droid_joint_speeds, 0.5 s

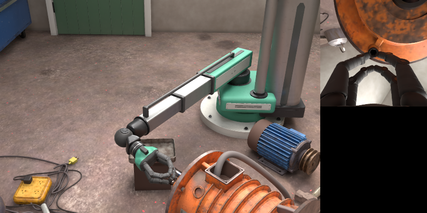R joints -55 211 211 80 -82 -160, 387 906 306, -72 67 -16, -69 -66 31, 13, tips 17 -14 145, 18 15 146, -18 6 144, -18 -4 143. Torso joints 14. Camera 349 1907 1184, 6 -86 -51, -100 -6 -1

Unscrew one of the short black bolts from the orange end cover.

[0.00, -0.001, -0.001, -0.01, 0.01, -0.08, 0.80, 0.001, -0.037, 0.009, 0.000, 0.053, 0.017, 0.000, 0.051, 0.018, 0.000, -0.050, 0.018, 0.000]
